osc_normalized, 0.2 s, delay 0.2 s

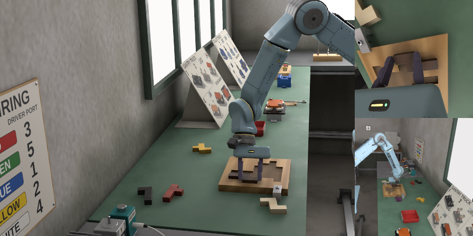R 516 271 39, -1 45 -89, 100 1 -1, 43. Base. Camera 344 1582 638, 25 -92 -30, -97 -25 -5

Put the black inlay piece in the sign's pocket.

[0.010, 0.001, 0.004, 0.000, 0.000, 0.000, -0.58, 0.000, 0.000, 0.000]
